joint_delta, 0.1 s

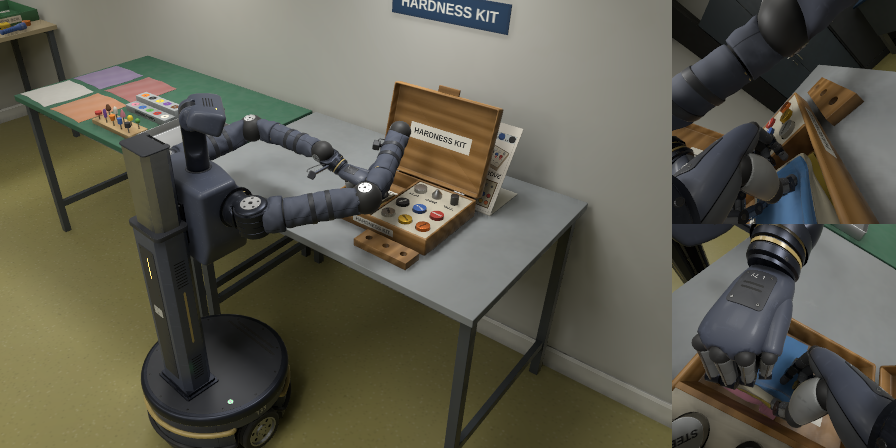R joints 98 43 -82 67 109 -108 -58, 544 -308 57, -19 -38 -91, -6 92 -38, 12, tips 15 28 124, 15 66 126, 7 43 74, -10 40 66, -21 39 59. L joints 100 -7 -92 79 82 -30 8, 470 -312 58, 23 -36 -91, -6 92 -38, 12, tips 15 -28 124, 15 -66 125, 7 -43 74, -10 -40 66, -21 -39 59. Torso joints 448. Base. Camera -859 -1468 1123, 60 59 -55, 69 -72 -1

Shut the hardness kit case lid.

R503500498498502499500501t500499500i500500500m500500500r500500500l500500500 L501500502500502498498499t500501500i500501500m500500499r500500500l500501501 B500500500
